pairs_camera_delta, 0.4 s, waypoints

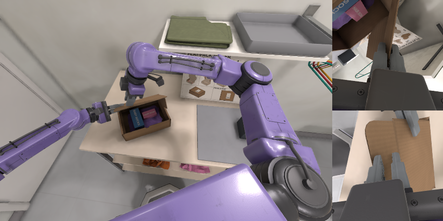R -151 -40 531, -39 55 74, -34 -83 44, 16. L -229 -19 662, 70 -27 66, -19 -96 -20, 8. Base. Head -20 54. Camera 1470, 0 -59 -81

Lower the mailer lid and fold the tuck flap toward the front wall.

R: position x=+6 y=+26 z=+8 rotation rx=+1.5 ry=-0.7 rz=+0.4 grip=-16 | L: position x=-1 y=+0 z=+1 rotation rx=+0.3 ry=+0.5 rz=-0.6 grip=-8 | base forward=+0 left=+0 turn_left=+0.0 | head pan=-0.1 tilt=-0.1
